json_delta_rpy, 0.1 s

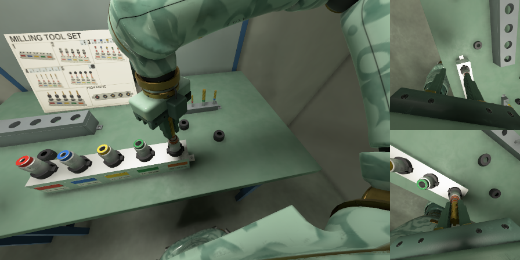R 404 -33 168, 0 0 -100, 57 -82 0, 15. L 431 394 248, 1 0 -100, 81 -59 0, 43. Base. Camera 194 -24 420, 59 -20 -78, -32 -95 0

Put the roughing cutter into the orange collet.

{"right": {"grip": 0.30}}
